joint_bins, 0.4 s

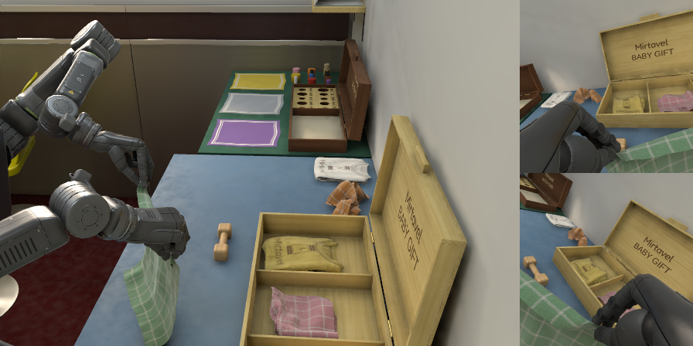R joints 119 53 -96 99 -79 47 -162, 573 -153 1002, 7 28 -96, 83 51 21, 0, tips 14 37 126, 25 49 125, 7 51 127, -10 43 56, -22 42 51. L joints 142 29 -106 130 68 -83 137, 462 53 1027, 37 -29 -88, -86 -46 -22, 0, tips 16 -46 124, 25 -50 126, 6 -49 124, -10 -43 56, -22 -42 51. Torso joints 181. Base. Camera 804 -889 1561, -8 88 -47, 100 8 -1

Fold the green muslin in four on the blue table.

107 112 123 112 113 95 125 0 128 128 128 128 128 128 128 128 128 128 128 128 128 128 128 109 135 102 125 78 136 130 1 128 128 128 128 128 128 128 128 128 128 128 128 128 128 128 129 128 128 128
